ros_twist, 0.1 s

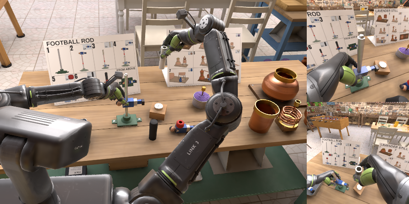R 579 -322 1125, -4 57 -82, 100 7 0, 3, tips 16 37 124, 16 65 124, 7 45 63, -10 43 56, -22 42 51. L 572 -181 904, 3 -59 -81, -100 -8 2, 9, tips 15 -31 124, 15 -64 126, 7 -45 62, -11 -43 56, -22 -41 51. Base. Camera -266 -178 1609, 76 -11 -65, -9 -99 6

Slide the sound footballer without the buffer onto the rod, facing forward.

right_twist: {linear: {x: 0.000, y: 0.000, z: 0.000}, angular: {x: 0.00, y: 0.00, z: 0.00}}
right_gripper: {position: 0.000}
right_thumb: {thumb_x: 0.000, thumb_y: 0.000, thumb_z: 0.000}
right_index: {index_x: 0.000, index_y: 0.000, index_z: 0.000}
right_middle: {middle_x: 0.000, middle_y: 0.000, middle_z: 0.000}
right_ring: {ring_x: 0.000, ring_y: 0.000, ring_z: 0.000}
right_little: {little_x: 0.000, little_y: 0.000, little_z: 0.000}
left_twist: {linear: {x: -0.001, y: 0.000, z: -0.138}, angular: {x: 0.00, y: 0.00, z: 0.00}}
left_gripper: {position: 0.000}
left_thumb: {thumb_x: 0.000, thumb_y: 0.000, thumb_z: 0.000}
left_index: {index_x: 0.000, index_y: 0.000, index_z: 0.000}
left_middle: {middle_x: 0.000, middle_y: 0.000, middle_z: 0.000}
left_ring: {ring_x: 0.000, ring_y: 0.000, ring_z: 0.000}
left_little: {little_x: 0.000, little_y: 0.000, little_z: 0.000}
cmd_vel: {linear: {x: 0.000, y: 0.000}, angular: {z: 0.00}}
